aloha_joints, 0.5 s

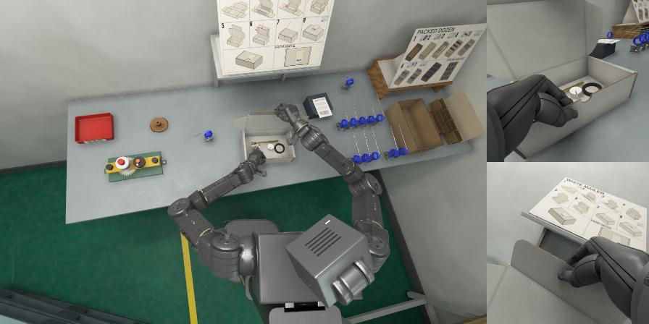R joints 51 31 -56 102 13 -36 61, 625 -4 282, 49 51 -71, 74 18 64, 0, tips 14 34 104, 17 45 106, 3 42 103, -11 38 101, -23 40 92. L joints 28 37 -62 109 12 -41 79, 476 19 63, 7 -56 -83, -99 6 -13, 0, tips 14 -33 104, 18 -43 106, 7 -42 105, -10 -39 102, -24 -40 92. Torso joints 881. Base. Camera 139 229 1133, 29 -9 -95, -2 -100 9
[0.480, 0.643, -1.080, 1.895, 0.217, -0.713, 1.372, 0.00, 0.014, -0.033, 0.104, 0.018, -0.043, 0.106, 0.007, -0.042, 0.105, -0.010, -0.039, 0.102, -0.024, -0.040, 0.092, 0.883, 0.538, -0.984, 1.783, 0.225, -0.627, 1.070, 0.00, 0.014, 0.034, 0.104, 0.017, 0.045, 0.106, 0.003, 0.042, 0.103, -0.011, 0.038, 0.101, -0.023, 0.040, 0.092, 0.881, 0.000, 0.000, 0.000]

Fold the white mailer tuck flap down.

[0.483, 0.644, -1.081, 1.893, 0.222, -0.714, 1.371, 0.00, 0.017, -0.065, 0.086, 0.015, -0.021, 0.094, 0.005, -0.033, 0.100, -0.009, -0.035, 0.100, -0.023, -0.040, 0.092, 0.352, 0.291, -0.582, 1.749, -0.560, -0.093, 1.051, 0.00, 0.017, 0.066, 0.086, 0.016, 0.023, 0.095, 0.004, 0.035, 0.099, -0.010, 0.036, 0.100, -0.023, 0.041, 0.092, 0.881, 0.000, 0.000, 0.000]
